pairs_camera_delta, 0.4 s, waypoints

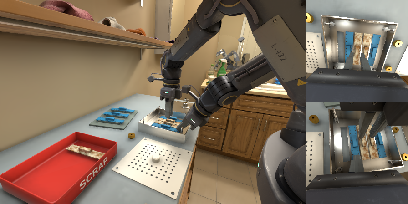R 109 103 571, -46 61 65, 49 -43 76, 0. L 69 51 611, -3 95 32, 44 -27 86, 20. Base. Camera 301, 3 -95 -31

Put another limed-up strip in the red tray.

R: position x=+0 y=+10 z=+4 rotation rx=-0.4 ry=+0.2 rz=-0.7 | L: position x=-1 y=+25 z=+9
